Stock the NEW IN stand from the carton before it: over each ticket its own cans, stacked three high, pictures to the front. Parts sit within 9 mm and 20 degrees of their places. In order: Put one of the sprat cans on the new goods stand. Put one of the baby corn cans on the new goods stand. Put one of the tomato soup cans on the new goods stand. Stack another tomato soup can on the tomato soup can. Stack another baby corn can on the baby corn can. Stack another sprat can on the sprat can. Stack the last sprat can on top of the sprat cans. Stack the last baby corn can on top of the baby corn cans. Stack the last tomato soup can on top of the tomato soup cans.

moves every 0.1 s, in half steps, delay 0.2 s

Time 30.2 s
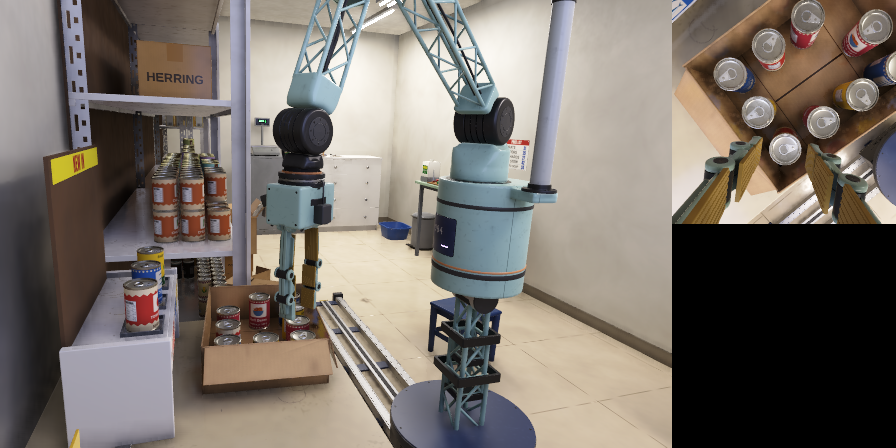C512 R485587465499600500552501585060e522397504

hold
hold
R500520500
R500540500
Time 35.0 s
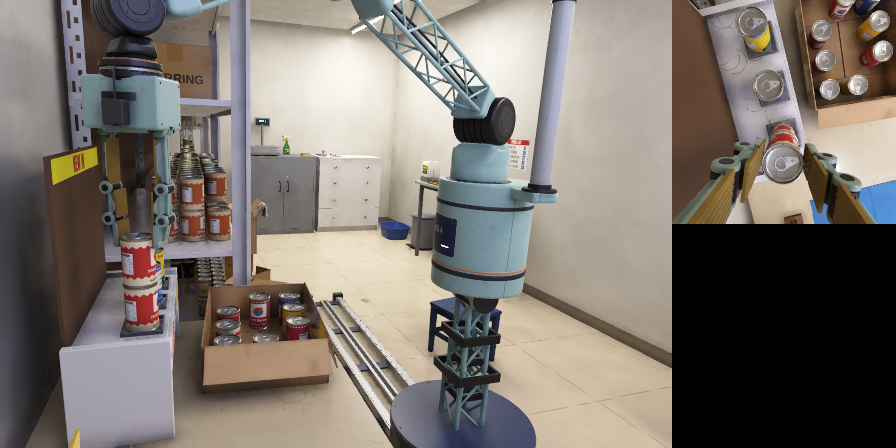C512 R422544430500600500600500492051e505418504

R500502500502500501514
R500500500
hold
hold
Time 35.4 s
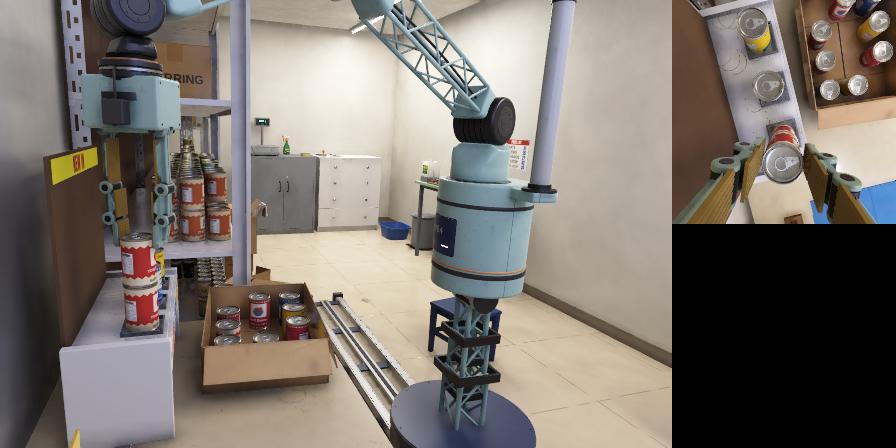C512 R422544430500600500600500492055e505418504

hold
hold
R500476500
R504454502
R521442515
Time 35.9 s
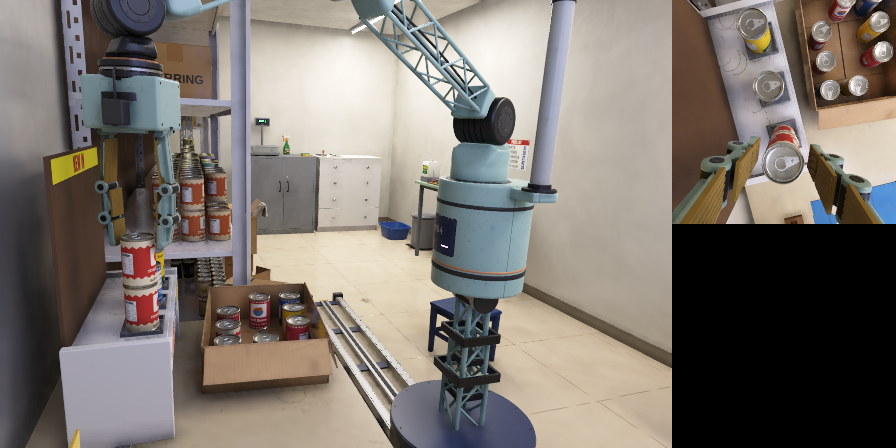C512 R422544430500600500600500492065e505418504

R544456529500502500495
R569486546
R589516559501502498500
R597548565501504498500
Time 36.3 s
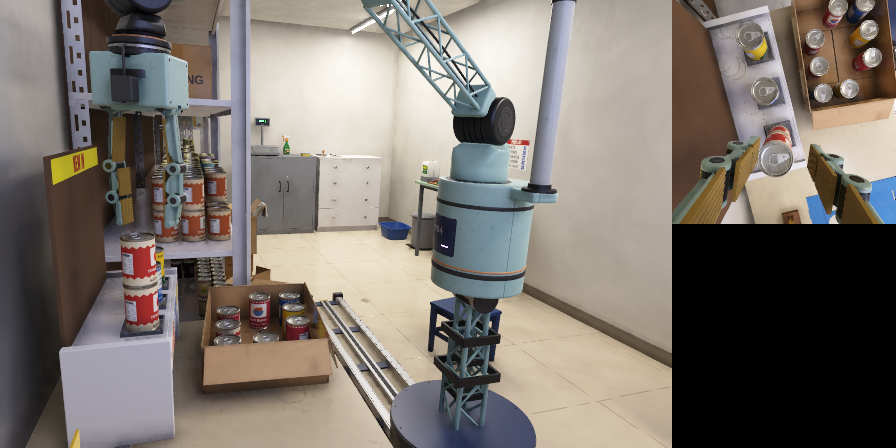C512 R426535433499600500600501492065e509409507

R594566563501506498500
R585580559502506496500
R577590552502508496500
R569600549502508496500
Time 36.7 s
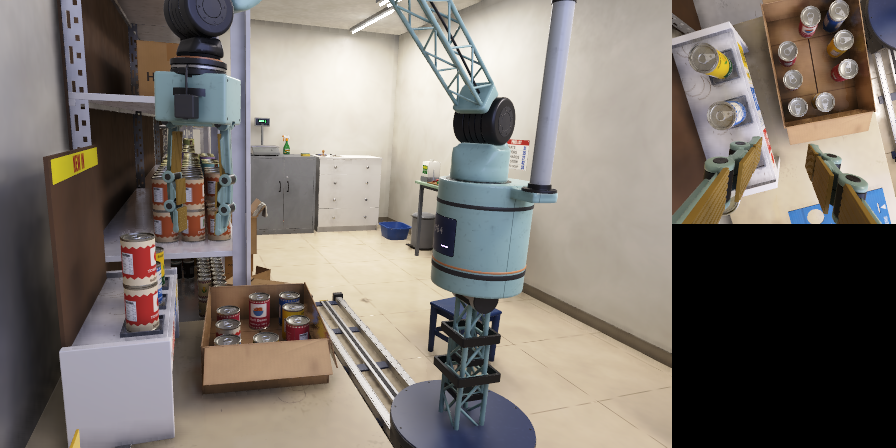C512 R447544447498600499599502488060e519391514

R565606544502508496500
R559612539502508496500
R551612532502508496500
R540606527501506498500
